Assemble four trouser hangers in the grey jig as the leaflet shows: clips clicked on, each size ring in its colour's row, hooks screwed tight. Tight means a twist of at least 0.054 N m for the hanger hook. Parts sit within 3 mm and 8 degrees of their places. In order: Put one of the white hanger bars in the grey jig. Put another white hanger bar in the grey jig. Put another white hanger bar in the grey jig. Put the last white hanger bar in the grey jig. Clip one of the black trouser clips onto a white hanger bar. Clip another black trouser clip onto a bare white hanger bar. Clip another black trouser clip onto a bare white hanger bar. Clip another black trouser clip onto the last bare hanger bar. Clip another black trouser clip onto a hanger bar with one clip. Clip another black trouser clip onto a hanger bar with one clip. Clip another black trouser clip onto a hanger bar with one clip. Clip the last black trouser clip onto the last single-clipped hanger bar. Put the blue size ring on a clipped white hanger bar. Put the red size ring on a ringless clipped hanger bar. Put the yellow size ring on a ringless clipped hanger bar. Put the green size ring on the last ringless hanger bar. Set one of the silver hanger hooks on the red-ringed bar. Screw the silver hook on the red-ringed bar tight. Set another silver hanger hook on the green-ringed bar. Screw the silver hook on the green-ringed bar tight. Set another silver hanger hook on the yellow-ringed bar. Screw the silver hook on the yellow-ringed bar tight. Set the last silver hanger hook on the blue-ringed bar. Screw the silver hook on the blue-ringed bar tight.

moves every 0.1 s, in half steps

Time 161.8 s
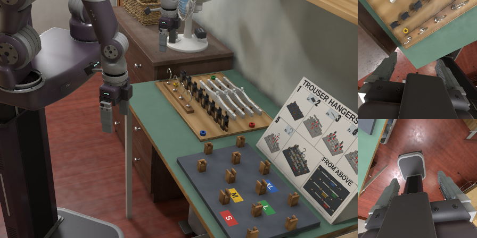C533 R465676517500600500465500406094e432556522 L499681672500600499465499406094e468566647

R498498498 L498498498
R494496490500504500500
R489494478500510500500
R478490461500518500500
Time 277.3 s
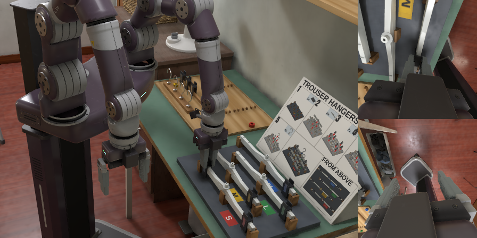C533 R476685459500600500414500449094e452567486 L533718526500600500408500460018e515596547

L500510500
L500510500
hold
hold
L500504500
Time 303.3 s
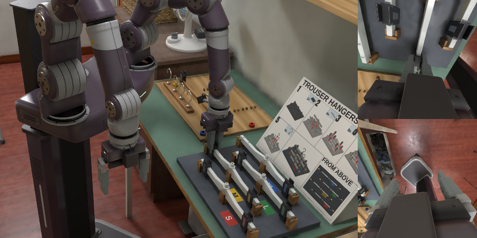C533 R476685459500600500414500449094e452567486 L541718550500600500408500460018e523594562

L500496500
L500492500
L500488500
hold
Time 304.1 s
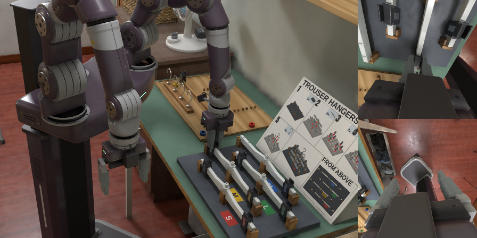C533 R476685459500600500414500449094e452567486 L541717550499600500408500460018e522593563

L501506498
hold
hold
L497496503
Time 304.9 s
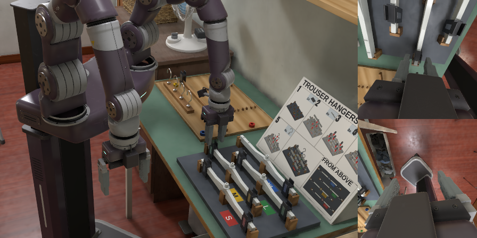C533 R476685459500600500414500449094e452567486 L541712551500600500408500460036e519587566

L487436562
L484454589
L483476604
L481492610
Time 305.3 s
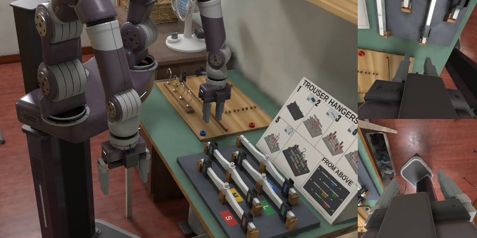C533 R476685459500600500414500449094e452567486 L539700565500600499408500460036e513578578

L478502611
L481506610
L480508612
L478510611
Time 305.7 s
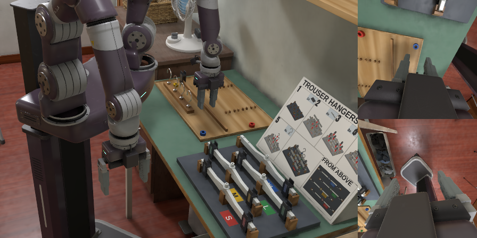C533 R476685459500600500414500449094e452567486 L535701591500600498408499460036e513577592

L480510612
L480510612
L480508612
L478508611
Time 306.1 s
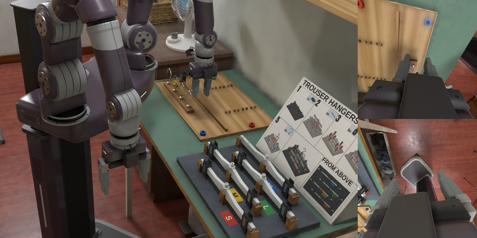C533 R476685459500600500414500449094e452567486 L531703614500600498408499460036e512579608

L478510611
L478510611
L478508613
L478508611
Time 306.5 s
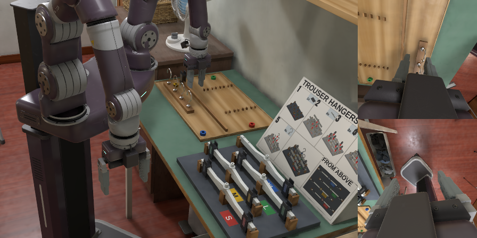C533 R476685459500600500414500449094e452567486 L528705637500600498408500460036e509582622

L478508611
L480508612
L479510609
L479510609
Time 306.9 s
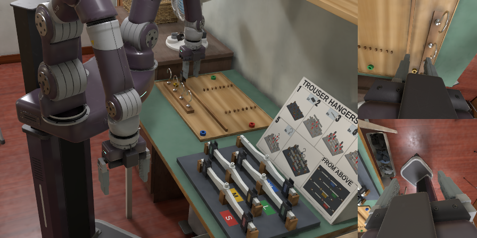C533 R476685459500600500414500449094e452567486 L524707660500600498408500461036e505587636

L479508609
L479508609
L482512604
L481516595
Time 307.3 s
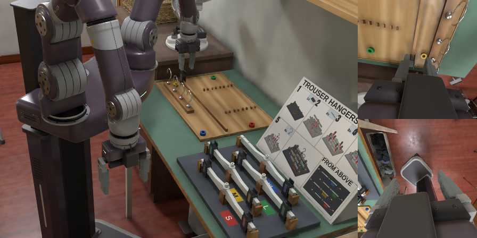C533 R476685459500600500414500449094e452567486 L521709682500600498408500461036e502595648

L487522567
L492522536
L496514514
hold
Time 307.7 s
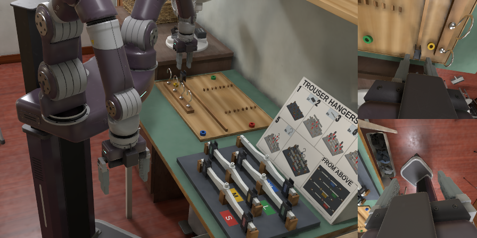C533 R476685460500600500414500449094e452567486 L519714692500600499408500461036e501601653

hold
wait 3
L499498497
hold
hold
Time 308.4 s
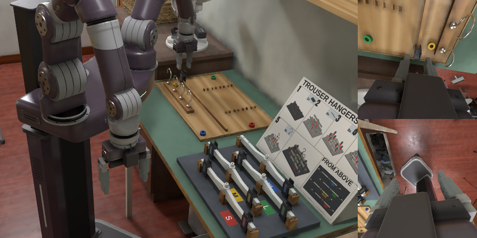C533 R476685459500600500414500449094e452567486 L519714692500600499408500461036e501601653

L499498497
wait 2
L501512498
L500524500
L498530499
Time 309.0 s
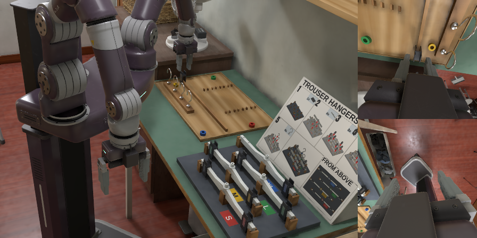C533 R476685459500600500414500449094e452567486 L519717692500600499408500461036e502604654

L498528499
L499524497
L499516497
L499510497
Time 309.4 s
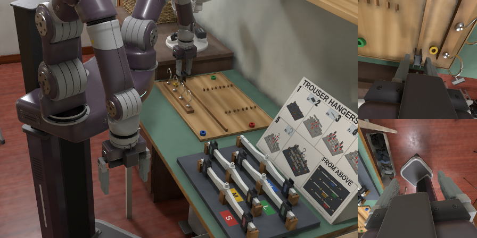C533 R476685459500600500414500449094e452567486 L519722692500600499408500461036e502608656

hold
hold
L498498499502498501464
hold
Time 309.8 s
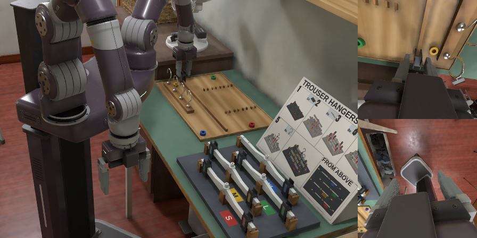C533 R476685459500600500414500449094e452567486 L519723692500600500408500460036e502608656

hold
hold
hold
hold
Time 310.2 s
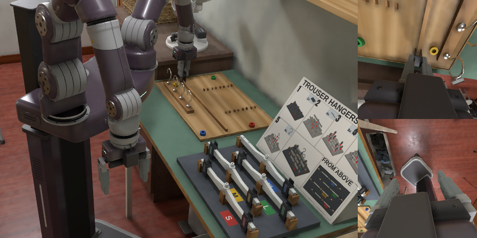C533 R476685459500600500414500449094e452567486 L519723692500600500408500460018e502608656

hold
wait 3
L499478497
L501456494
L509432475
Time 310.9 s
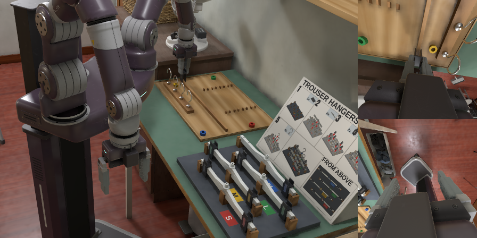C533 R476685460500600500414500449094e452567486 L519720692500600500408500460018e502605654

L517422453
L528432429
L537452409
L542472398
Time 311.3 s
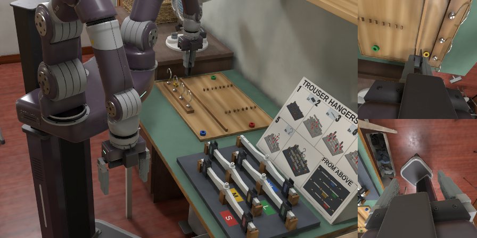C533 R476685459500600500414500449094e452567486 L523706681500600501408500460018e504591643

L543484394
L542492394
L542496394
L542498392
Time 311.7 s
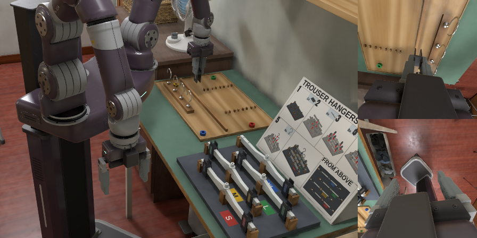C533 R476685459500600500414500449094e452567487 L533703656499600501408500460018e510585630

L542496392
L542496392
L542496392
L542498392
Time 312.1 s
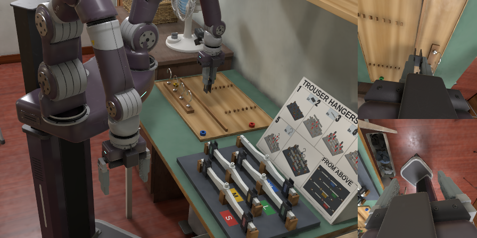C533 R476685459500600500414500449094e452567487 L542702633499600501408500460018e515582617

L542496392
L542496394496502498500
L542496394
L542498392
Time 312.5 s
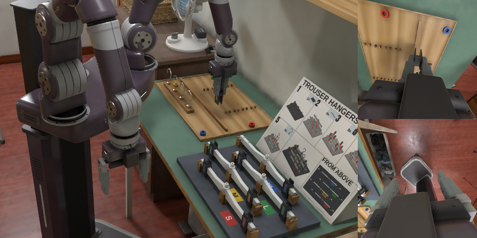C533 R476685459500600500414500449094e452567487 L551702611499600501408500461018e520582604

L542498392
L542496394
L542496394
L542496392
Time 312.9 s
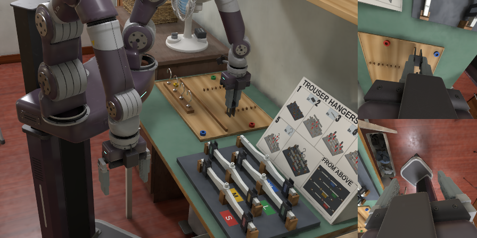C533 R476685459500600500414500449094e452567487 L560701589499600501408500461018e525583590

L542498394
L540500397
L537506405
L526514433
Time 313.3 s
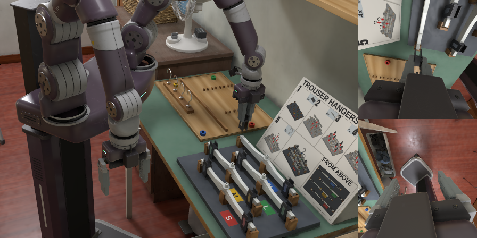C533 R476685459500600500414500449094e452567487 L568702567499600501408499461018e529588578

L515518463
L505512485
hold
L498500499
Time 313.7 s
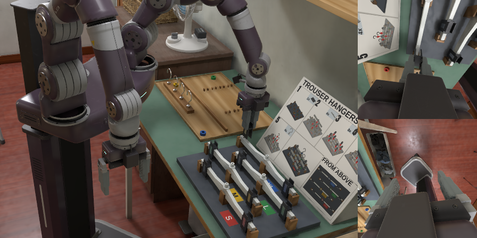C533 R476685459500600500414500449094e452567487 L570704562499600500408499461018e531591575

hold
L500500500
L500506500500498500500
L499514502
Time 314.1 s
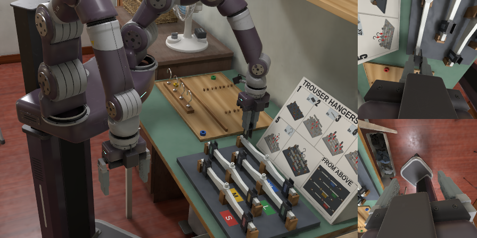C533 R476685459500600500414500449094e452567487 L570705562499600500408499460018e531591575

L499516502
L499516502
L498518499
L498524499
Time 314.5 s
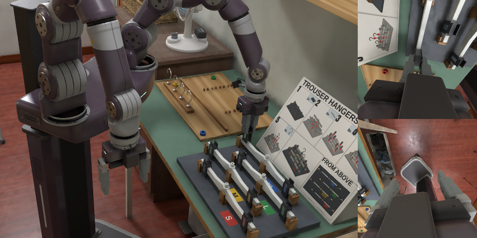C533 R476685459500600500414500449094e452567487 L570709562499600500408499460018e533594575

L497528501
L499530502
L499526502
L497520501
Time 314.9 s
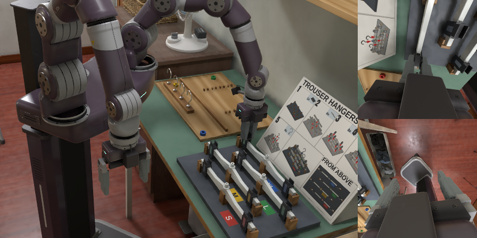C533 R476685459500600500414500449094e452567487 L570715562499600500408499460018e535599574

L497514501
L498512499
L500510500
L498510499
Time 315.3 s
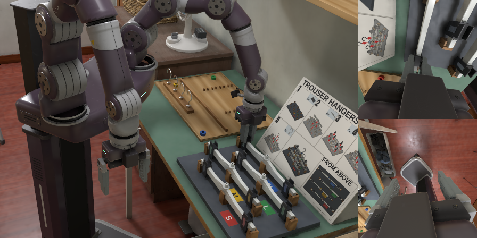C533 R476685459500600500414500449094e452567486 L570718562499600500408499460018e536601574

L498510499
hold
hold
L498504499
L498498499
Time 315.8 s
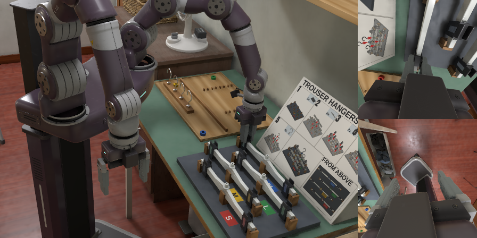C533 R476685459500600500414500449094e452568486 L570718562500600500408500460018e536601574

L498494499
L498490499
L498490499
hold
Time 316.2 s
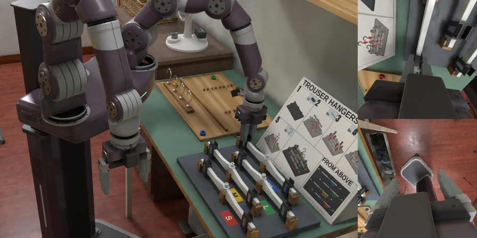C533 R476685459500600500414500449094e452567487 L570717562499600501408499460018e536600574

hold
hold
L498502499
L498506499498500499518
L498506499
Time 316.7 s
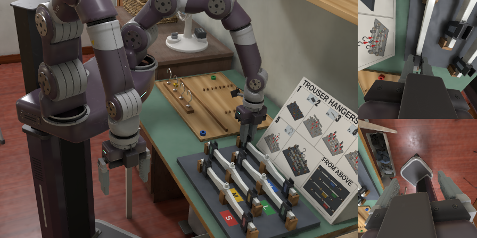C533 R476685459500600500414500449094e452567487 L570718562499600500408500460035e536600574

hold
hold
L499496502
L499480502
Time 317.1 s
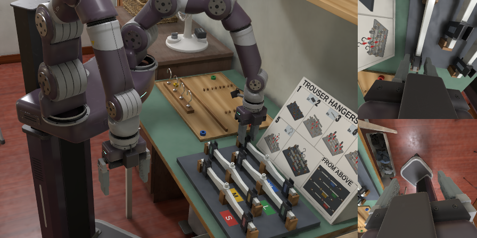C533 R476685459500600500414500449094e452567486 L570718562499600500408499460036e536601574

L497462503
L488440508
L477432518500500500503
L452454538
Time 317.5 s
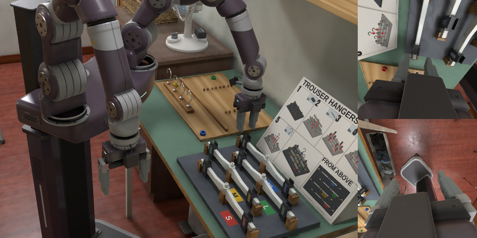C533 R476685459500600500414500449094e452567487 L568707564500600500408500460038e531591576

L429486556
L419516562
L421534563
L422542561
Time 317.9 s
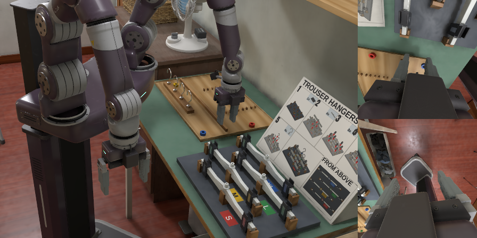C533 R476685459500600500414500449094e452567486 L551710578500600500408500460039e526587583

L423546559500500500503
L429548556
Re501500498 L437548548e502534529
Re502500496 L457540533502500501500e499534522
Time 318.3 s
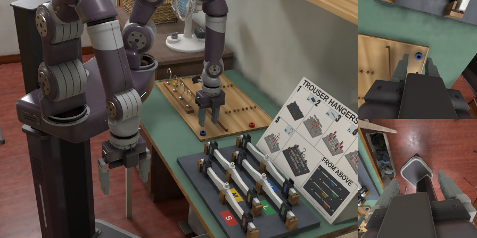C533 R476685459500600500414500449094e452567486 L537720589500600500409500460042e526593589

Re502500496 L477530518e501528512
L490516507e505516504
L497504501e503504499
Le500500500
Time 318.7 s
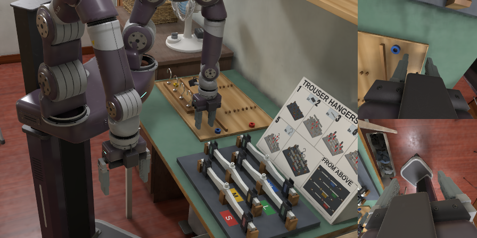C533 R476685459500600500414500449094e452567486 L535723590500600500409500460042e527596591

hold
L499498502500502500500
L501496503500508500500
L505496502500516500500
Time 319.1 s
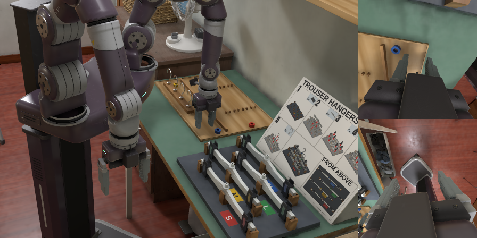C533 R476685459500600500414500449094e452567486 L536723590500600500407500464042e526596591

L511496505500526500500
L515496507500532500500e503500503
Re500502500 L516494507500536500500e493500506
L517492506500538500500e494498504
